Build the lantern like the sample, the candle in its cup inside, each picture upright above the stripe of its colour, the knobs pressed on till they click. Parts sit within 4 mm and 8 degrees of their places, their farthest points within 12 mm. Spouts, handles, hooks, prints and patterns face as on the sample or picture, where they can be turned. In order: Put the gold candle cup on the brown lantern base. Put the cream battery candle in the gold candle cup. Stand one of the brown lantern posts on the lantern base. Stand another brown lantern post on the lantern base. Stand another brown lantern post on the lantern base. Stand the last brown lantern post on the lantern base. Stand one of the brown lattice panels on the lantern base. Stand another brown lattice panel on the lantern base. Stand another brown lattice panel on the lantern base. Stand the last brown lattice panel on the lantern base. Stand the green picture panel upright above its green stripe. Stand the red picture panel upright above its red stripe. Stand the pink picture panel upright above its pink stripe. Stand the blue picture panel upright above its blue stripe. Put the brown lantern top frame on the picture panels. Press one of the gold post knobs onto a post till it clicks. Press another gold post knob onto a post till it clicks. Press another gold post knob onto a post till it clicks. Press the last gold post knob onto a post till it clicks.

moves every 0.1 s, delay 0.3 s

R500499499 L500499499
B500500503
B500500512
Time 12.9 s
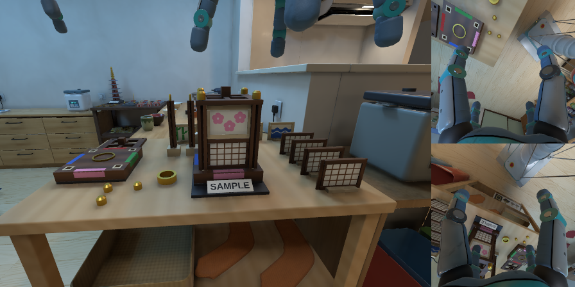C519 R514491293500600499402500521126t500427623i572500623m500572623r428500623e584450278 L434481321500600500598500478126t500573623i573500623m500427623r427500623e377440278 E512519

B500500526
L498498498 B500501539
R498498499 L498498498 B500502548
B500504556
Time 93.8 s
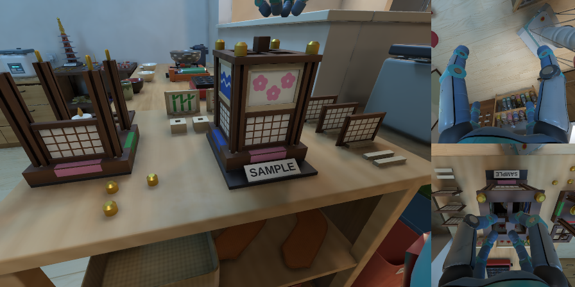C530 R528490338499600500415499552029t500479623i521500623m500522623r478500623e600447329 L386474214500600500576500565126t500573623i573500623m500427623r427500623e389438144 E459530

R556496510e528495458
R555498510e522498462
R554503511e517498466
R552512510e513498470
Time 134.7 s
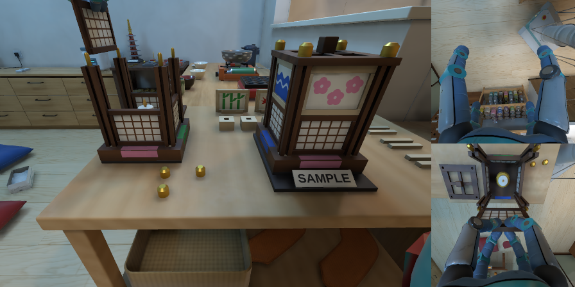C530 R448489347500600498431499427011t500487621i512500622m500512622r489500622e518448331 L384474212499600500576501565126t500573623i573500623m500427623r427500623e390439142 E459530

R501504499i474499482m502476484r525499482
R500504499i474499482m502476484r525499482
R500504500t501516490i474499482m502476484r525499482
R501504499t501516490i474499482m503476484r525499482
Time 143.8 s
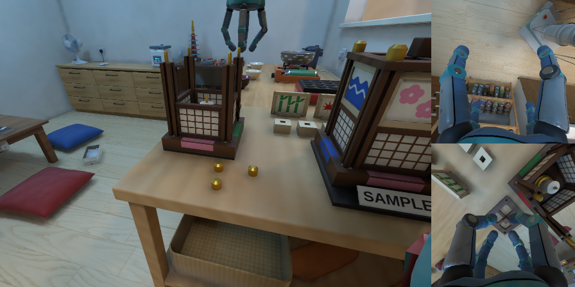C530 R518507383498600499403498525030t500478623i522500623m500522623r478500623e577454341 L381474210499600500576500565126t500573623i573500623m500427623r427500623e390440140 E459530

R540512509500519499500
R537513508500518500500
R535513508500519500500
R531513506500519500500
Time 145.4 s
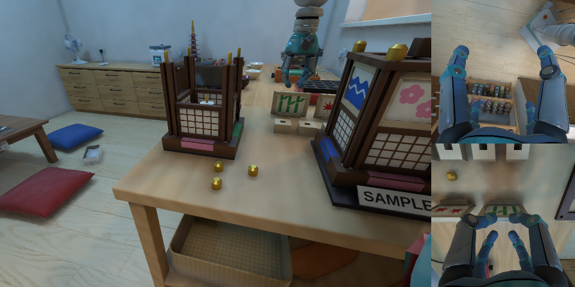C530 R556531394499600500448500586030t500478623i522500623m500522623r478500623e595458335 L381474210499600500576500565126t500573623i573500623m500427623r427500623e390440140 E459530

R501512499t500505500m500496500r505500500
R501506500t500505500i495500500m500495500r505500500
R500501500t500505500i495500500m500495500r505500500
Rt500505500i495500500m500495500r505500500
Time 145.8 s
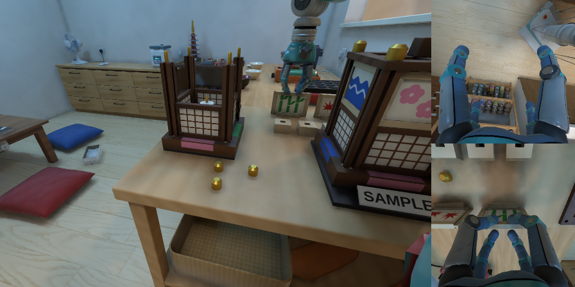C530 R556537394499600500448500586024t500482623i519500623m500519623r481500623e595460336 L381474210499600500576500565126t500573623i573500623m500427623r427500623e390440140 E459530

Rt500500499i495500500m500495500r501500500
Rt500504498i494500497m500495497r506500497
Rt500511494i484500491m500484491r517500490
Rt500519489i475500482m500475483r527500482
R500499500t500519488i473500481m500473482r528500481
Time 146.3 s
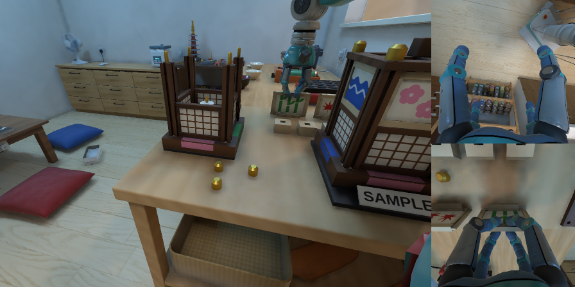C530 R556538394499600500448500586016t500486624i515500624m500515624r485500624e595461336 L381474210499600500576500565126t500573623i573500623m500427623r427500623e390440140 E459530

Ri474500482m500475483
Ri475500483r526500482
hold
hold
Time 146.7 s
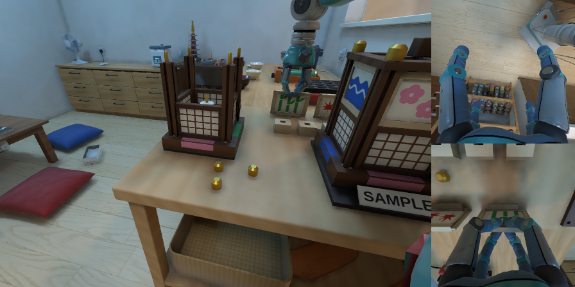C530 R556538394499600500448500586011t500488622i512500622m500513622r488500622e594461336 L381474210499600500576500565126t500573623i573500623m500427623r427500623e390440140 E459530

R500493500
R500486500
R500477499500497500500
R500471498500494500500
R495466495500489500500
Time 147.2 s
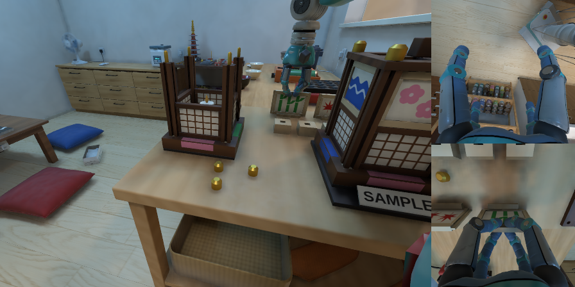C530 R556537394499600500448500586011t500488622i512500622m500512622r488500622e594461336 L381474210499600500576500565126t500573623i573500623m500427623r427500623e390440140 E459530

R490464491500484500500
R487469488500482500500
R485474486500481500500
R484478485500481500500
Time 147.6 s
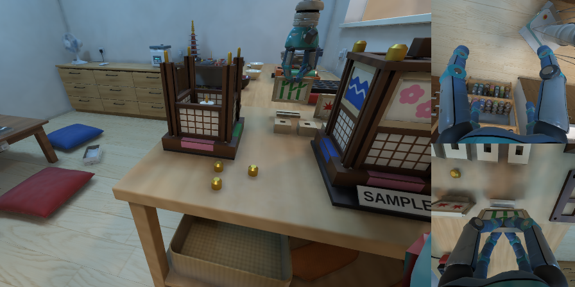C530 R555526393499600500440500580011t500488622i512500622m500512622r488500622e596457334 L381474210499600500576500565126t500573623i573500623m500427623r427500623e390440140 E459530

R483479485500482500500
R481480483500482500500
R479480481500481500500
R478480480500481500500
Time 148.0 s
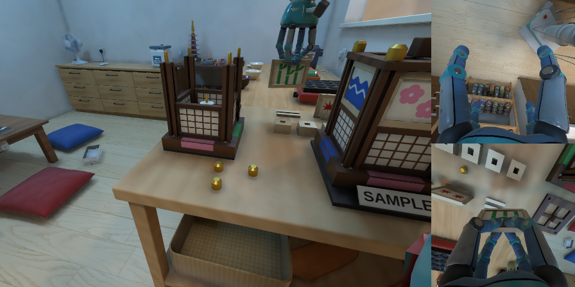C530 R548514387499600500420499560011t500488622i512500622m500512622r488500622e597453333 L381474210499600500576500565126t500573623i573500623m500427623r427500623e390440140 E459530

R477480479500482500500e494491501
R477481478499482500500e493492502
R476480478499482500500
R477480479500482500500
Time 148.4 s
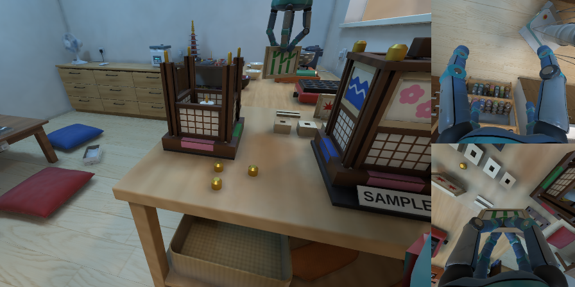C530 R540506379499600500406499535011t500488622i512500622m500512622r488500622e596451333 L381474210499600500576500565126t500573623i573500623m500427623r427500623e390440140 E459530

R476480480500482500500
R476480479500482500500
R477480479500481500500
R479482480500481500500
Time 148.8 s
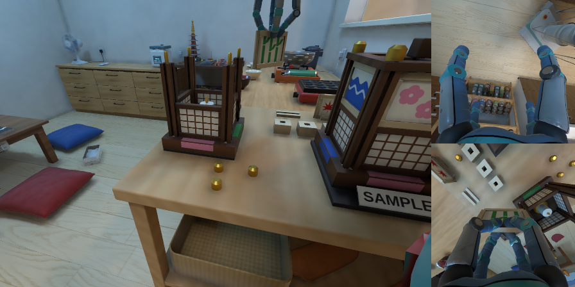C530 R529498370499600500400500508011t500488622i512500622m500512622r488500622e593449334 L381474210499600500576500565126t500573623i573500623m500427623r427500623e390440140 E459530

R480484482500482501500
R483486484500482500500
R484489486500482500500
R483492485499484500500
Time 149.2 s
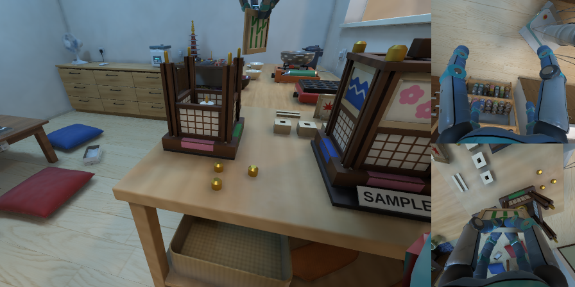C530 R519490361500600500402500480011t500488622i512500622m500512622r488500622e587447336 L381474210499600500576500565126t500573623i573500623m500427623r427500623e390440140 E459530

R483495484500486500500e487496503
R490502489500491500500
R497507495500496500500
hold
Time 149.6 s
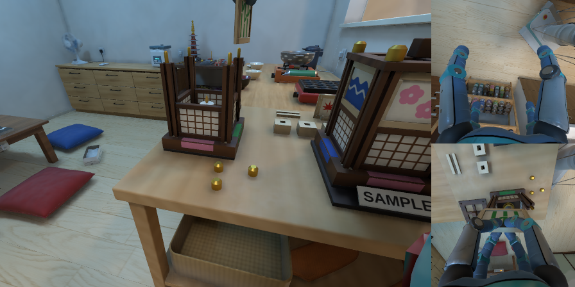C530 R512485354500600500411499455011t500488622i512500622m500512622r488500622e582446338 L381474210499600500576500565126t500573623i573500623m500427623r427500623e390440140 E459530

R501501500
hold
hold
hold
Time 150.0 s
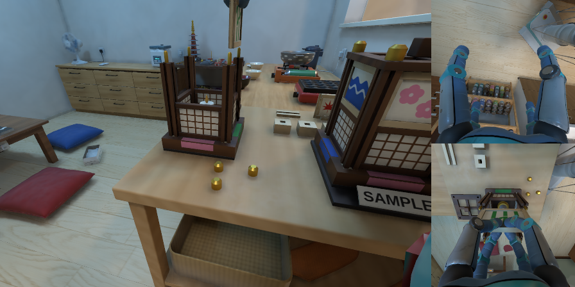C530 R509487351500600500415500447011t500488622i512500622m500512622r488500622e580446338 L381474210499600500576500565126t500573623i573500623m500427623r427500623e390440140 E459530

R500500500501500500500
R500501500
R500502500
R501503500
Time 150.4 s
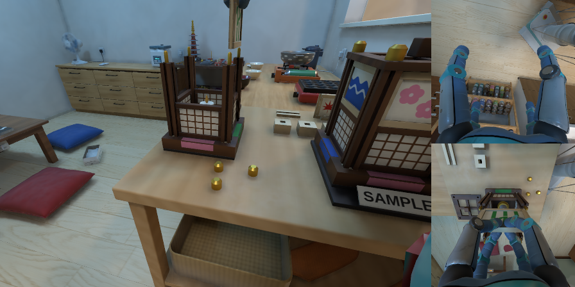C530 R509487351500600500415500447011t500488622i512500622m500512622r488500622e580446338 L381474210499600500576500565126t500573623i573500623m500427623r427500623e390440140 E459530

R501504499
R501504499
R500504500
R500504500
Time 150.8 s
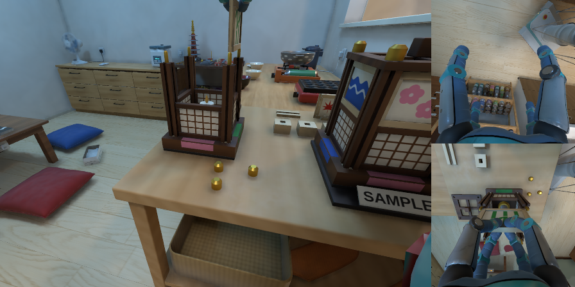C530 R509489352500600501415500447011t500488622i512500622m500512622r488500622e580447339 L381474210499600500576500565126t500573623i573500623m500427623r427500623e390440140 E459530

R500504499
R501504499
R501504499i475499483m499475483r526499483
R501504500i475499483m499475483r526499483
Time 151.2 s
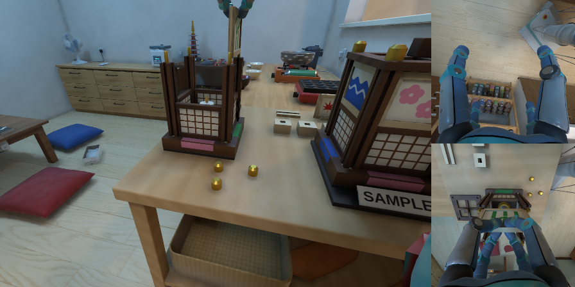C530 R509491352500600501415500447011t500488622i512500622m500512622r488500622e580447339 L381474210499600500576500565126t500573623i573500623m500427623r427500623e390440140 E459530

R500504500i475499483m499475483r526499483
R500504499i475499483m499475483r526499483
Rt500517489i475499482m499475482r526499482
Ri475499482m499475482r526499482
